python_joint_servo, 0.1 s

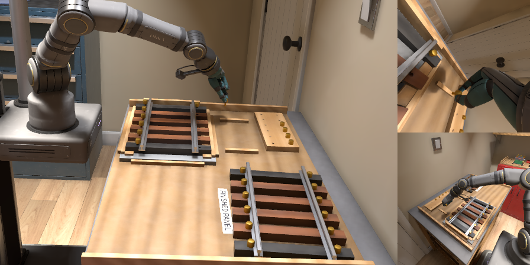R joints 59 38 69 100 -10 29 -79, 569 27 103, 43 -16 -89, 33 94 0, 3, tips 12 28 104, 13 50 105, 5 38 53. Torso joints 464. Base. Camera 421 -1274 578, 5 91 -41, 100 -3 6
arm.servo_j([1.033, 0.671, 1.200, 1.741, -0.181, 0.513, -1.383])
arm.gripper.move(0.003)
arm.move_thumb(0.012, 0.028, 0.104)
arm.move_index(0.013, 0.050, 0.105)
arm.move_middle(0.005, 0.038, 0.053)
torso.move(0.464)
base.move(0.000, 0.000, 0.000)

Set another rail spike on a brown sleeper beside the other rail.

arm.servo_j([1.338, 0.714, 1.438, 1.944, -0.145, 0.584, -1.590])
arm.gripper.move(0.000)
arm.move_thumb(0.014, 0.041, 0.100)
arm.move_index(0.015, 0.037, 0.101)
arm.move_middle(0.005, 0.037, 0.054)
